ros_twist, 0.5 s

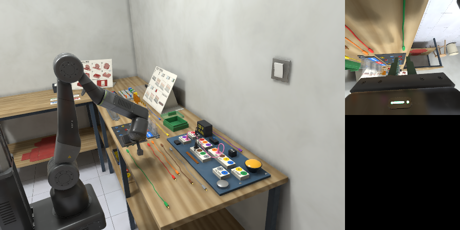R 393 103 867, 1 74 -68, -100 1 0, 20. Base. Camera 52 -1012 1483, 44 81 -38, 87 -49 -6

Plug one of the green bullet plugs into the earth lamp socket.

twist: {linear: {x: -0.009, y: 0.001, z: -0.017}, angular: {x: 0.13, y: 0.00, z: -0.01}}
gripper: {position: 0.020}
cmd_vel: {linear: {x: 0.000, y: 0.000}, angular: {z: 0.000}}
